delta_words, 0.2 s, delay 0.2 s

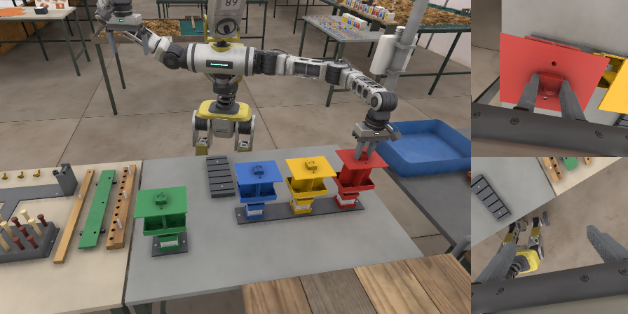R -378 334 1053, 0 100 0, -99 0 12, 110. L 470 593 792, -1 100 0, -99 -1 -15, 31. Base. Camera 1651, 2 61 79, 100 -3 0

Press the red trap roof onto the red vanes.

R right 0 tipaway 0 L left 1 down 3 near 1 tipright 1 close 31
